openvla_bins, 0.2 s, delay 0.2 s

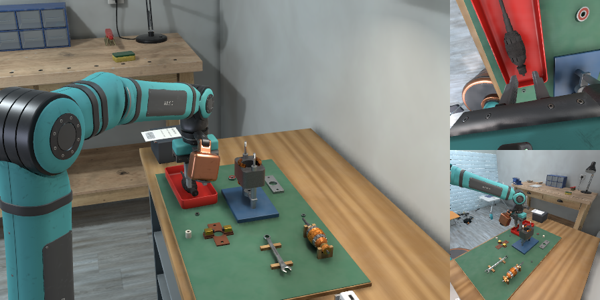R -75 83 1361, 1 90 43, 95 -14 29, 31. Camera 728, -1 -90 -43

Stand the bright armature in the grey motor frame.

152 116 98 128 130 129 79
